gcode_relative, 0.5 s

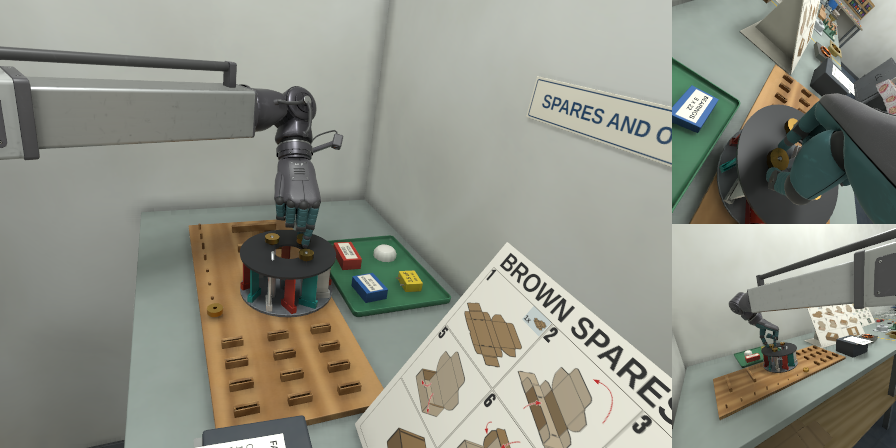R 783 30 959, 0 0 -100, -30 -95 0, 5, tips 14 29 122, 15 66 123, 7 32 72, -8 28 66, -17 31 57. Base. Camera 439 -605 1335, 49 76 -43, 86 -50 9

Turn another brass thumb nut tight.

G91 G1 X0.1 Y0.3 Z-0.5 A-0.2 B-0.1 C52.3 S0.0
M100 (thumb) 2.2 8.0 -1.7
M100 (index) 0.9 -5.7 -0.7
M100 (middle) 0.0 4.0 12.9
M100 (ring) 0.1 3.0 9.1
M100 (little) -1.3 0.9 11.7
